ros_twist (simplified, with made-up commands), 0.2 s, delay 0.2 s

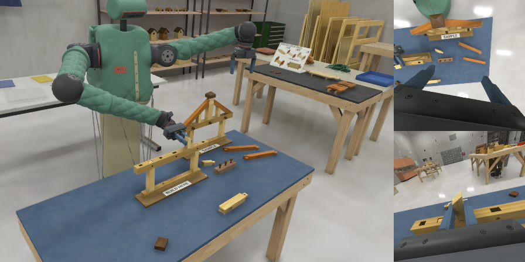R 697 170 967, 93 32 -19, 33 -94 0, 21. L 530 531 1252, 0 0 -100, 0 100 0, 110. Base. Camera 1867 -348 1651, -81 39 -44, 40 91 8

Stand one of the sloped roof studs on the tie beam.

right_twist: {linear: {x: 0.000, y: 0.000, z: 0.000}, angular: {x: 0.00, y: 0.00, z: 0.00}}
right_gripper: {position: 0.033}
left_twist: {linear: {x: 0.002, y: -0.001, z: 0.000}, angular: {x: 0.00, y: 0.00, z: 0.00}}
left_gripper: {position: 0.110}
cmd_vel: {linear: {x: 0.000, y: 0.000}, angular: {z: 0.00}}
